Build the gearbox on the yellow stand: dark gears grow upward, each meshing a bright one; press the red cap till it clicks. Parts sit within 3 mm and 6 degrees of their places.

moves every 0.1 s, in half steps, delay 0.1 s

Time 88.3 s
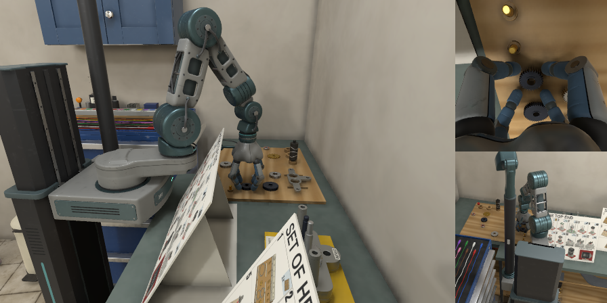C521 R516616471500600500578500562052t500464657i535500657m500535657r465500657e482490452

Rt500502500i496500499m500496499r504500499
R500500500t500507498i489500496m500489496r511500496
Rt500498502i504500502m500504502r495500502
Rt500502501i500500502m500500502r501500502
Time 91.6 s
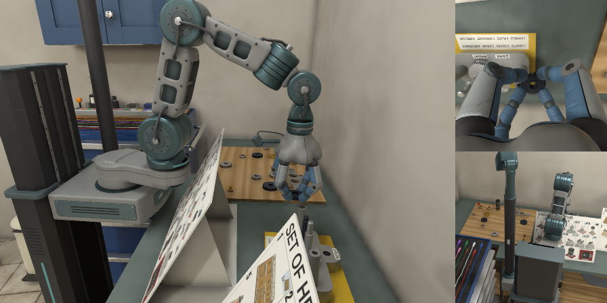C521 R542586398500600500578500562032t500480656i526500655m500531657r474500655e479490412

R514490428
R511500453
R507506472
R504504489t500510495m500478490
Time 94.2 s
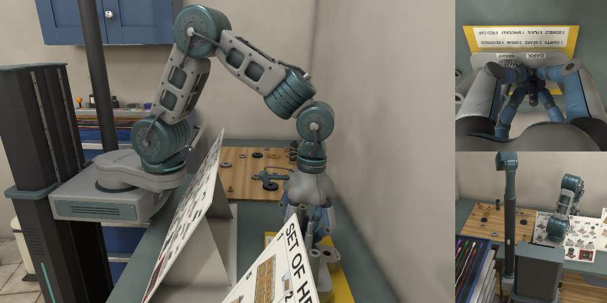C521 R544600382500600500578500562036t500478657i527500655m500533657r472500655e487494404

R502452508t500484500i512500501m500510500r489500501
R503436516t500484501i512500502
R505438536i508500502m500504501r493500502
R505450556i504500501r496500501
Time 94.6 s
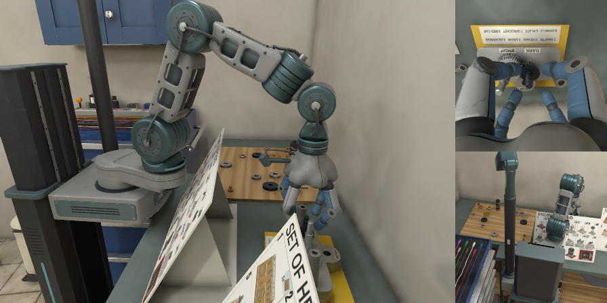C521 R544588386501600500578500562060t500463657i538500657m500541657r463500656e483491408

R506472580t500498500m500498500r498500501
R503490599
R497498611
R492500614
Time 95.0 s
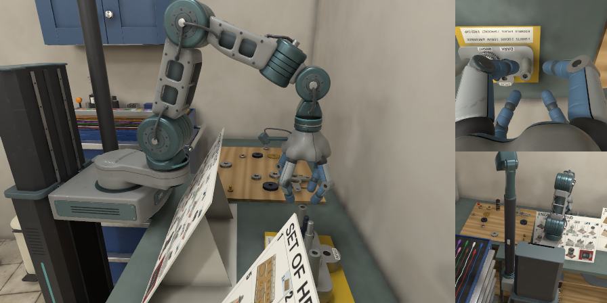C521 R545584406501600500578500562060t500461657i539500657m500539657r461500657e480489418

R483500611
R477500611
R468498608
R464498607
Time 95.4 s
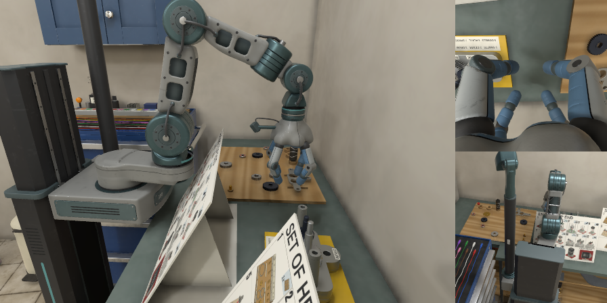C521 R540584430501600499578500562060t500461657i539500657m500539657r461500657e475488428

R459500604
R457504602
R453514601
R450526600
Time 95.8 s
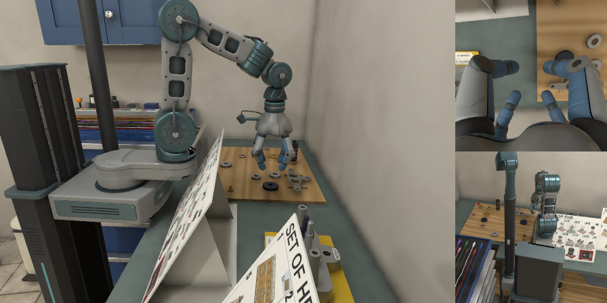C521 R531585452501600499578500562060t500461657i539500657m500539657r461500657e469487436

R450530596
R449532594
R447532594
R447532594
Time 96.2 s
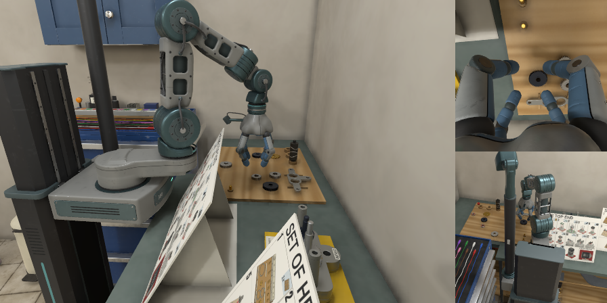C521 R520592473501600499578500562060t500461657i539500657m500539657r461500657e468487444

R447532592
R447532592
R447532594
R450532596
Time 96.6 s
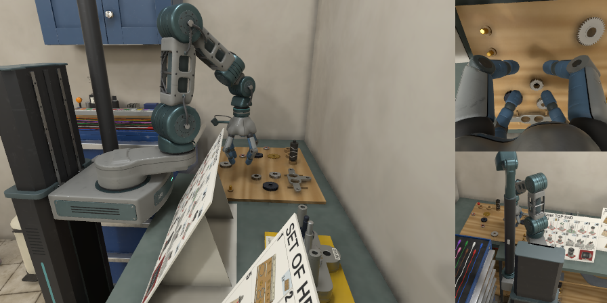C521 R509599493500600499578500562060t500461657i539500657m500539657r461500657e468487457

R452532597
R455532594
R463530583
R473528569
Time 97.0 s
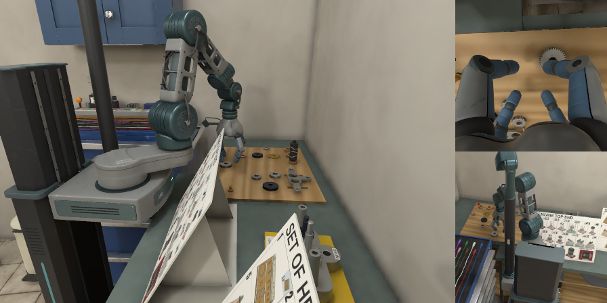C521 R500606513500600499578500562060t500461657i539500657m500539657r461500657e470490473

R483524546
R491518524
R496508509
hold
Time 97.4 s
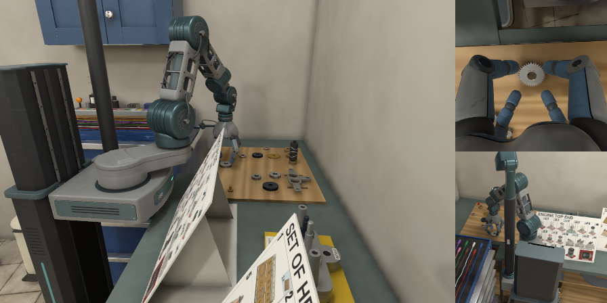C521 R497610520500600500578500562060t500461657i539500657m500539657r461500657e470492480

R500500500
hold
R502502498
R502514498
R502528498
R500530500
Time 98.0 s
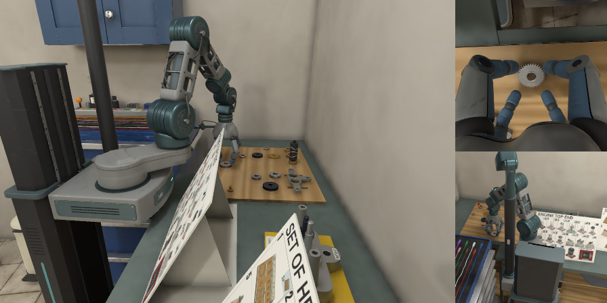C521 R497612520500600500578500562060t500461657i539500657m500539657r461500657e472493481

R500524500
R500514500
hold
hold
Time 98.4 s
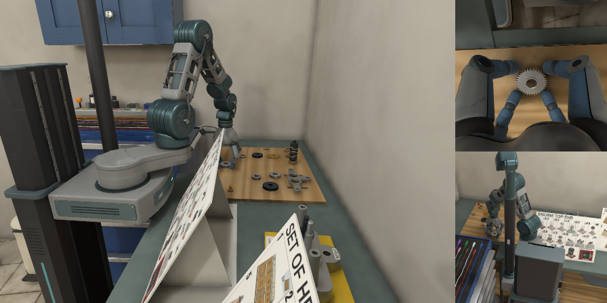C521 R498616520500600500578500562060t500461657i539500657m500539657r461500657e473494483

Rt500504500i496500500m500496500r504500500
R500504500
Rt500504500m500496500r505500500
Rt500504500i496500500m500496500r505500500
Rt500504500i496500500m500496500
Rt500504500m500496500r505500500
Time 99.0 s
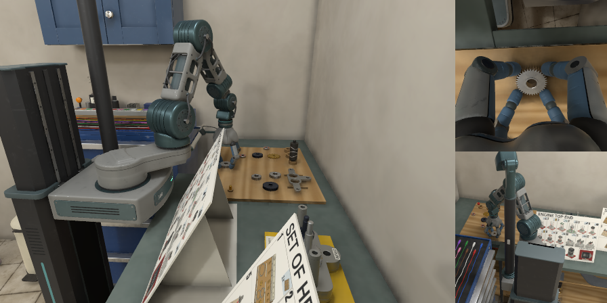C521 R498616520500600500578500562048t500466657i534500657m500534657r466500657e473494483

Rt500504500i496500500m500496500r505500500
Rt500504500i496500500m500496500
Rt500499500i501500500m500499500r501500500
R500502500t500505498i492500497m500492497r508500497
R502492498t500510496i484500494m500484494r516500494
R503478493t500514494i478500491m500478490r522500490
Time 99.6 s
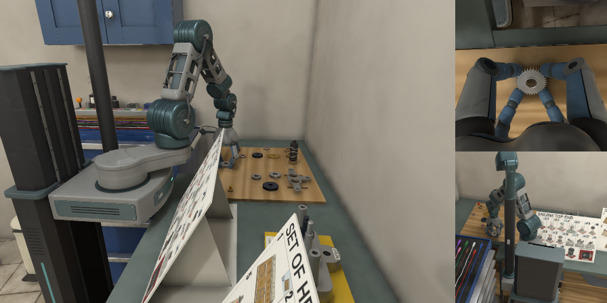C521 R498616520500600500578500562044t500468657i532500657m500532657r469500657e473494483

R512462477t500513495i480500492m500479491r521500491
R522452459
R536452436
R543454416
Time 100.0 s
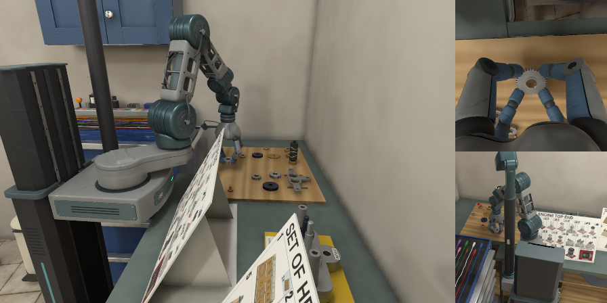C521 R502607511501600500578500562043t500469656i532500657m500531657r470500657e471490472

R545454408
R545454406
R542456404
R538456403
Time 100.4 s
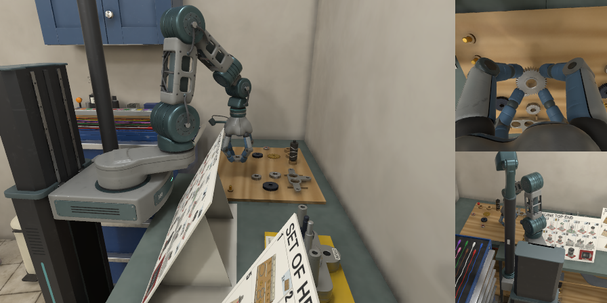C521 R511597491500600500578499562043t500469656i532500657m500531657r470500657e468487454

R536456401
R536454401
R534454402
R532456402
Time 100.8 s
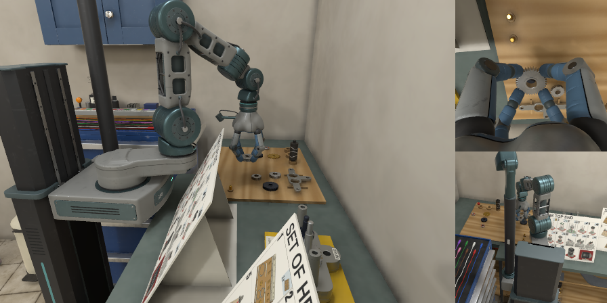C521 R519588470500600500578499562043t500469656i532500657m500531657r470500657e463487440

R529456400
R529458398
R526468395
R528478395
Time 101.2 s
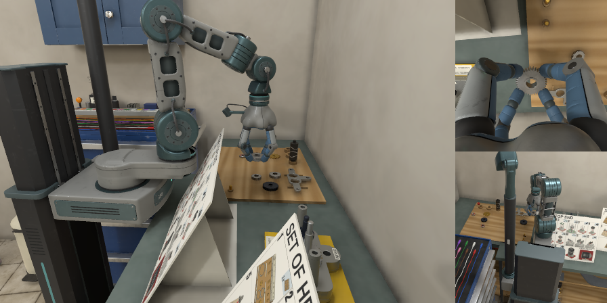C521 R524579448500600500578500562043t500469656i531500657m500531657r470500657e460487431

R528490393
R525498391
R525500389
R527500389
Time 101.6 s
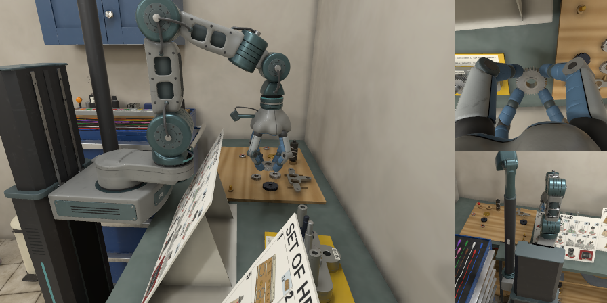C521 R530578425500600500578500562043t500469656i531500657m500531657r470500657e463487424

R527500389
R525500391
R525500391
R527500391
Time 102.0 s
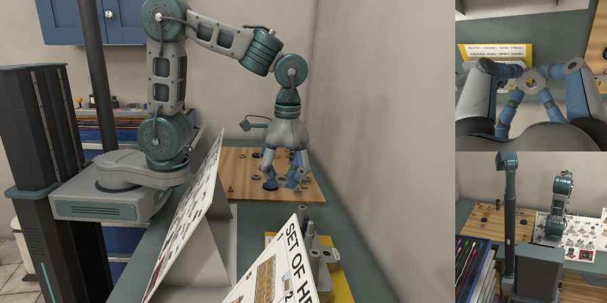C521 R535578401500600500578500562043t500469656i532500657m500531657r470500657e470487415

R530500392
R528500397
R525502411
R521504429
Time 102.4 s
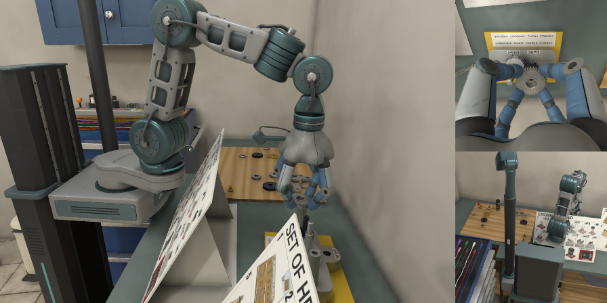C521 R541579379500600500578500562043t500469656i531500657m500531657r470500657e478490405

R513508455
R507510474
R504506489
hold
